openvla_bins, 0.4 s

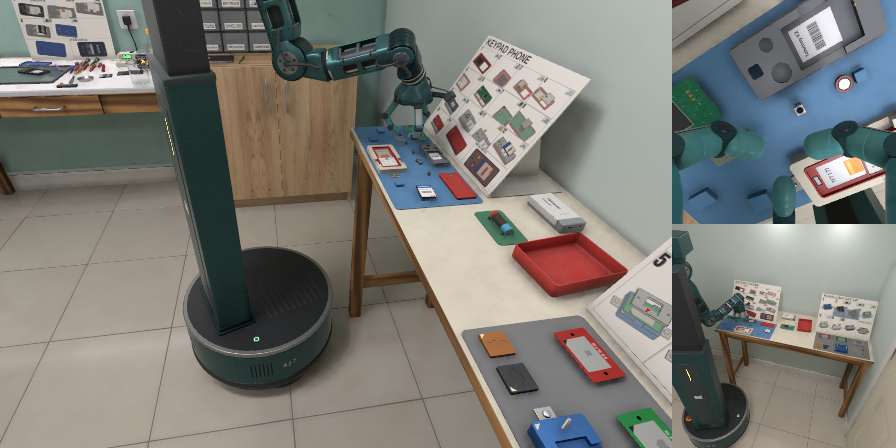R 195 -240 1080, -3 81 59, -76 36 -54, 35, tips 0 -26 136, 22 13 137, -22 13 137. Base. Camera 482, 2 -81 -59

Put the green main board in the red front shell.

157 96 180 127 127 126 61 128 128 128 128 128 128 128 128 128 128 128 128
